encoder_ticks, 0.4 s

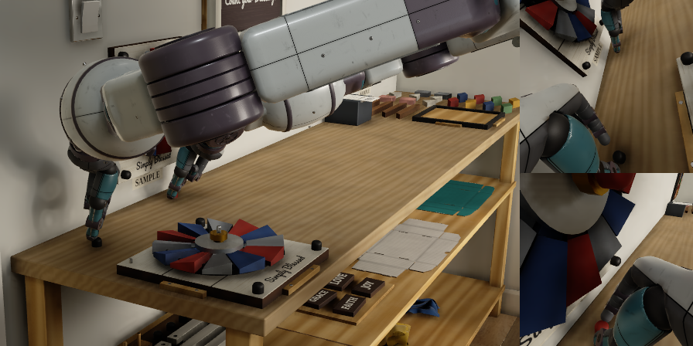R joints 87 5 -97 64 26 -81 145, 879 95 22, 43 21 -88, 48 -88 3, 4, tips 22 40 154, 24 75 155, 9 54 86. L joints 73 61 -71 87 81 -39 -27, 762 397 41, 12 12 -99, -71 70 0, 15, tips 21 -33 154, 23 -82 155, 9 -54 93. Torso joints 510. Base. Camera -402 1255 531, 65 -72 -27, -74 -67 2
3042,2105,943,2781,2348,1131,3703,4,22,40,154,24,75,155,9,54,86,2878,2742,1242,3032,2973,1608,1739,15,21,-33,154,23,-82,155,9,-54,93,510,0,0,2048

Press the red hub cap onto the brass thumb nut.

3041,2103,943,2776,2348,1134,3702,0,22,45,153,24,71,154,9,54,85,2880,2754,1249,3047,2954,1621,1737,15,21,-32,154,23,-82,155,8,-55,92,510,0,0,2048
